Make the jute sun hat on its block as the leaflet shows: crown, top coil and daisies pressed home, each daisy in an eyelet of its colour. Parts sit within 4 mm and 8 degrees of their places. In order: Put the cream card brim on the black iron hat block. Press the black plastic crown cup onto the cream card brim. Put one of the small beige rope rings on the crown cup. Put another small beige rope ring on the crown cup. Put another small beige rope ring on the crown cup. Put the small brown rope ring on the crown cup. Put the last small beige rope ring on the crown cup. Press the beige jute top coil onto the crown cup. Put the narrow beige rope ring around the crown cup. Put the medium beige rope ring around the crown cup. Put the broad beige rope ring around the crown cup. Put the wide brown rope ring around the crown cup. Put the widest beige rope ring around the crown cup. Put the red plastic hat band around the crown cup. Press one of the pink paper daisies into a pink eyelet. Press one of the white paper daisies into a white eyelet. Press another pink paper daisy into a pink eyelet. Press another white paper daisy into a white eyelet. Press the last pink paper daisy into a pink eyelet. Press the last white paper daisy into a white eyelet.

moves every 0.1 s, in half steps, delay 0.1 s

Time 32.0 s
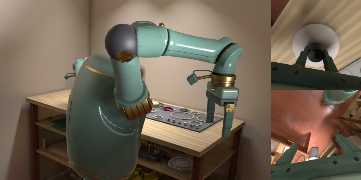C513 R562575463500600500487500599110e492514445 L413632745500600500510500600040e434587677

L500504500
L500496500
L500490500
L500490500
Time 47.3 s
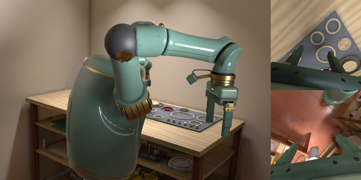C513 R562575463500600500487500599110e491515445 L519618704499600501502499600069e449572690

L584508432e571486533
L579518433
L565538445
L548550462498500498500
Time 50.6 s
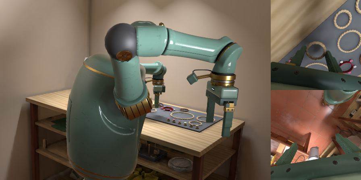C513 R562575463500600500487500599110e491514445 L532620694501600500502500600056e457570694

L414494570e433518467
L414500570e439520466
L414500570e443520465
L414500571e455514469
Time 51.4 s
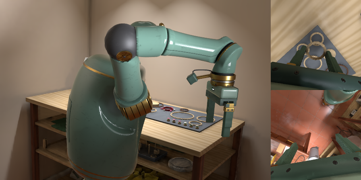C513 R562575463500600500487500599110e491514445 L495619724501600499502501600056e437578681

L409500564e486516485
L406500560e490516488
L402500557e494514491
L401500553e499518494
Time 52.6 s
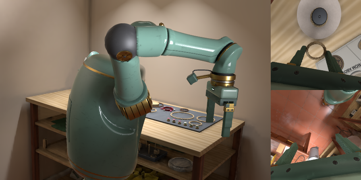C513 R562575463500600500487500599110e491514445 L430619747501600499502501600056e434584678

L406514491
L442514493
L478512498
L496506501
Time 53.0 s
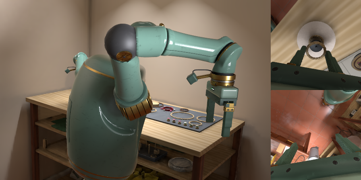C513 R562574463500600500487500599110e491514445 L414622745501600500502500600056e433583677

hold
L500500500
hold
L500502500
L498508500
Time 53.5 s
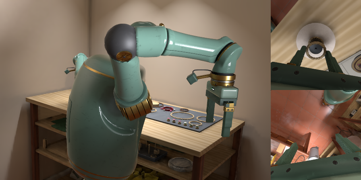C513 R562575463500600500487500599110e491514445 L414623745500600500502500600056e433583677

L498514500
L498516500
L500518500
L500518500
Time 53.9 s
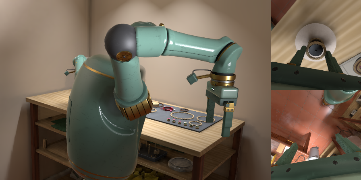C513 R562575463500600500487500599110e491514445 L414626745500600500502500600056e433585677

L500520500
L500528500
L500534500
L498524500
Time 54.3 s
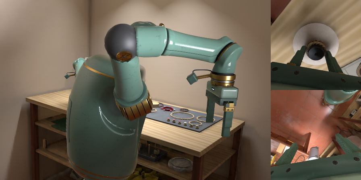C513 R562575463500600500487500599110e491514445 L414632745500600500502500600056e434588677

hold
hold
L500500500500500500514
L500500500500500500513
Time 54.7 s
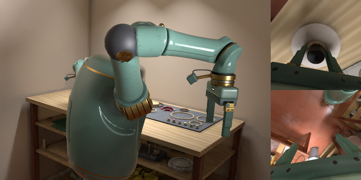C513 R562575463500600500487500599110e491514445 L414633745500600500502500600070e434588677

hold
hold
L500496500
L500482500
L500468500
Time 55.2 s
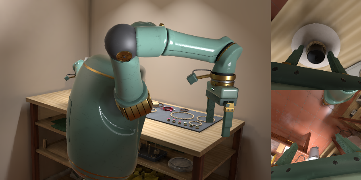C513 R562575463500600500487500599110e491514445 L414633745500600500502500600069e434588677

L500454500
L506446499
L536448503
L570458505
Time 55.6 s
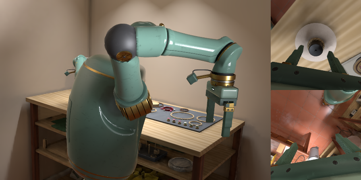C513 R562575463500600500487500599110e491514445 L415623745500600500502500600069e433584677

L592476507
L601492504e506508503
L605498495e504508501
L607500483
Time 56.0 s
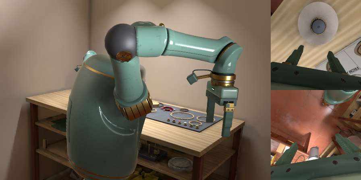C513 R562574463500600500487500599110e491514445 L435618746499600500502500600069e433585677

L603502472
L600502464
L597502457e491490494
L595502450e494492497
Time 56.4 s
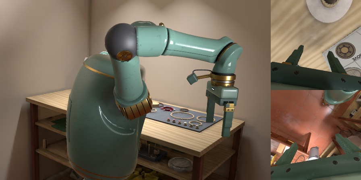C513 R562575463500600500487500599110e491514445 L459618739499600501502499600069e431583675

L593500448e498492500
L593500446e501488504
L592502444e504482509
L590500441e510482514
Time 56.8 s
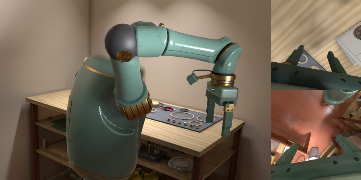C513 R562574463500600500487500599110e491514445 L477618729499600501502499600069e431580676

L588502441e517482519
L590504441e526488525
L588510441
L584520444
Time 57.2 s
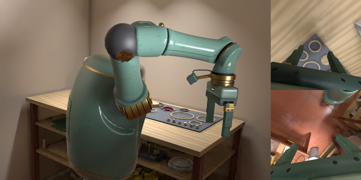C513 R562575463500600500487500599110e491514445 L496619717499600501502499600069e436576681

L567538455
L549550468e522520514
L528534483
hold
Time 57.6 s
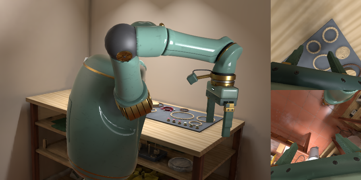C513 R562575463500600500487500599110e491514445 L509627708499600500502500600069e441578685

L500500500
hold
L500504500
L504528501
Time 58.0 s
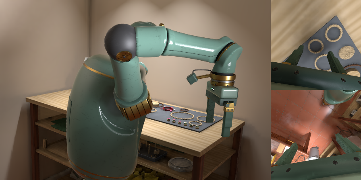C513 R562575463500600500487500599110e491514445 L509627708500600500502500600069e441578685

L508550501
L506552501e504524501
Re500500498 L502542498e503524496
L500522498
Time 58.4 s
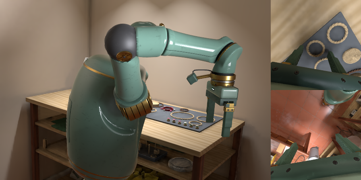C513 R562575463500600500487500599110e491514445 L511637708500600500502500600069e442583685

L500506500
hold
L500500500500500500460
L498500500500500500460
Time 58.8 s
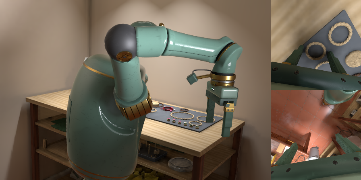C513 R562575463500600500487500599110e491514445 L511639708500600500502500600069e442583685

L498498500500500500460
L500498500500500500490
L500500500500500500490
L500500500500500500490
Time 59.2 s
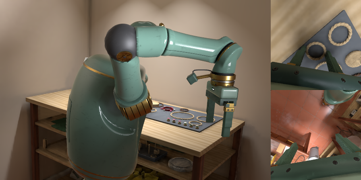C513 R562575463500600500487500599110e491514445 L511639708500600500502500600056e442583685

hold
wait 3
L498478500
L498454502
L486428508e492476499
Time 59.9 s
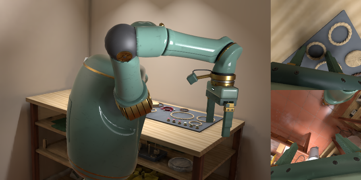C513 R562575463500600500487500599110e491514445 L511636708500600500502500600056e442580685

L472416517e489474496
L447432533e476482485
L426456547e466492475
L412480557e467508471
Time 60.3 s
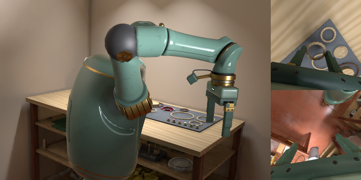C513 R562575463500600500487500599110e491514445 L502621713500600500502500600056e436577682

L408494558e471512472
L408500558e476516475
L408500560e483516481
L406500560e490518486
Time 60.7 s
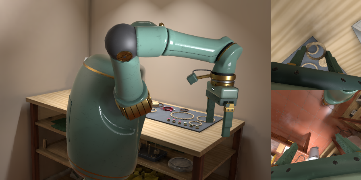C513 R562575463500600500487500599110e491514445 L483619726501600500502500600056e431580677

L404500558e496518491
L403500553e497514493
L401500551e504514501
L400500547e509518504
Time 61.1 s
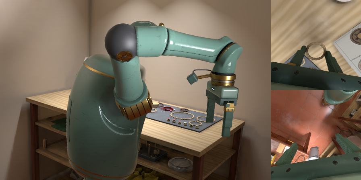C513 R562575463500600500487500599110e491514445 L462619738501600499502501600056e431583676

L399500542
L396500534
L392498525
L390500510e504504503
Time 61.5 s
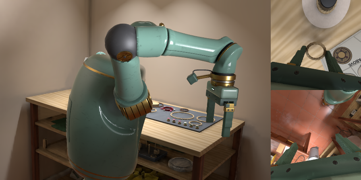C513 R562575463500600500487500599110e491514445 L440619746501600499502501600056e433584677

L390502500e504506501
L396508493
L408514493
L444516496
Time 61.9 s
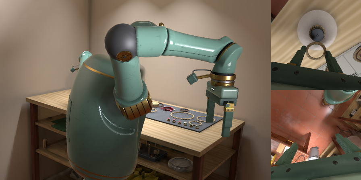C513 R562575463500600500487500599110e491514445 L418620746501600499502501600056e434583678

L480514498
L496508499
hold
hold
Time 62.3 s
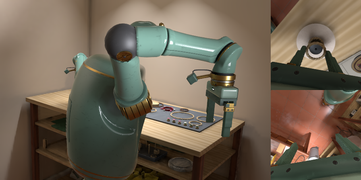C513 R562575463500600500487500599110e491514445 L413622745500600500502500600056e434584678

L500510502
L500518502
L500520500
L500518500
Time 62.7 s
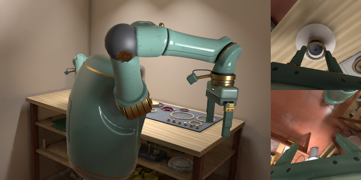C513 R562575463500600500487500599110e491514445 L413625745500600500502500600056e434585678

L500516500
L498520500
L498526500
L500522500
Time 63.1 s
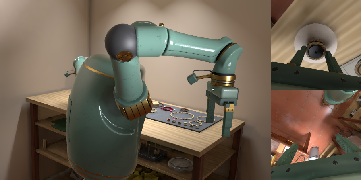C513 R562575463500600500487500599110e491514445 L413629745500600500502500600056e434587677

L500512500
hold
hold
L500500500500498500515
